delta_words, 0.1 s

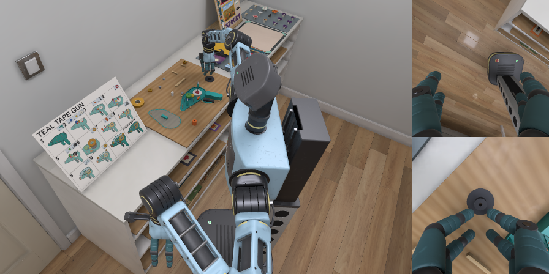R 64 995 1393, 0 100 0, 31 0 -95, 17, tips 19 -17 131, 19 17 131, -19 17 131, -19 -16 131. L -66 766 314, 0 100 0, 3 0 100, 112, tips 19 66 131, 19 -66 131, -19 -66 131, -19 66 131. Base. Camera 1064, 4 75 66, 100 -6 0

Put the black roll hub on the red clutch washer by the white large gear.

R down 4 tipaway 0 open 1t500500500i500500500m500500500r500500500 L right 0 B500500500
